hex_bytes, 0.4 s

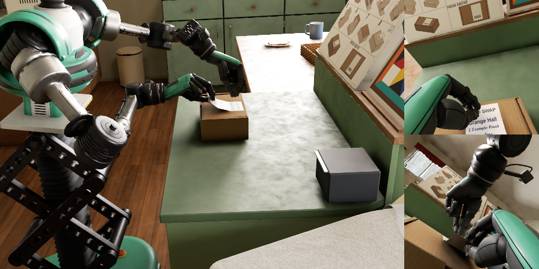R 0 463 1274, 82 56 2, 56 -83 1, 0, tips 14 41 123, 24 51 124, 5 51 125, -10 43 56, -22 42 51. L 72 456 1288, 11 93 -36, -96 1 -27, 0, tips 15 -43 124, 24 -52 125, 7 -52 125, -10 -41 60, -21 -40 54. Base. Camera 567, -2 42 91, 100 5 0

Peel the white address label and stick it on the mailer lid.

800800800800800800FFF8008008008008008008008008008008008008008008008037ED8D6800800800FE7800800800800800800800800800800800800800800800800800800
